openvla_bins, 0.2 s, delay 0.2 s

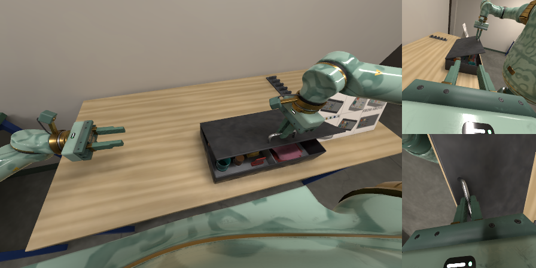R 281 -4 462, 1 59 80, -22 -78 58, 10. L -249 7 408, 97 -11 21, 22 80 -57, 40. Base. Head -14 55. Camera 603, 0 -57 -82

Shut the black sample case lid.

128 134 131 128 128 128 16 128 128 128 128 128 128 92 128 128 128 128 128
